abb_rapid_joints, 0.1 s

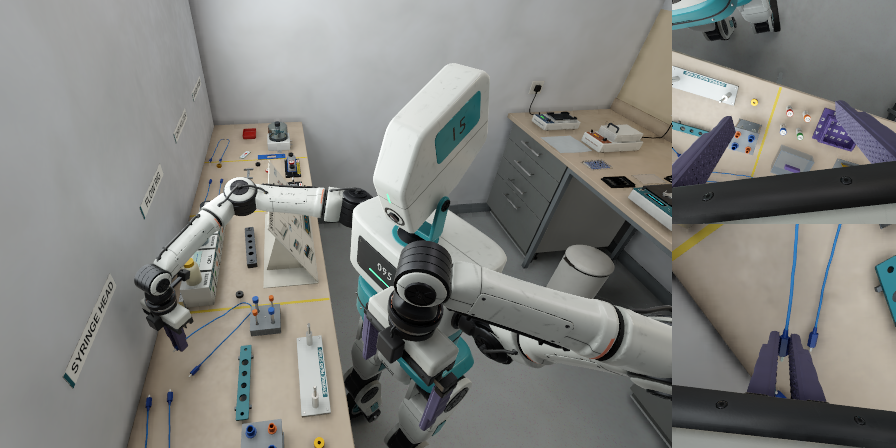R joints 99 38 -114 66 104 -75 0, 579 -313 80, 1 0 -100, -43 90 -1, 13. L joints -12 138 52 108 -35 98 -129, 306 214 410, 0 0 -100, 0 100 0, 128. Torso joints 402. Base. Camera 564 399 985, -45 -63 -63, -82 57 2
T_ROB_R: MoveAbsJ [98.7,38.1,-114.0,66.3,103.7,-75.4,-0.3], vmax, fine, tool0;
T_ROB_R: g_MoveTo 13.0;
T_ROB_L: MoveAbsJ [-12.0,138.3,52.4,108.3,-34.6,98.0,-128.9], vmax, fine, tool0;
T_ROB_L: g_MoveTo 128.0;
Set_torso [401.5];
Set_base [0.0,0.0,0.0];

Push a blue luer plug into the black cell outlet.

T_ROB_R: MoveAbsJ [105.8,42.9,-115.6,74.6,105.1,-79.0,7.1], vmax, fine, tool0;
T_ROB_R: g_MoveTo 0.0;
T_ROB_L: MoveAbsJ [-12.0,138.1,52.3,108.7,-34.7,97.8,-128.8], vmax, fine, tool0;
Set_torso [402.9];
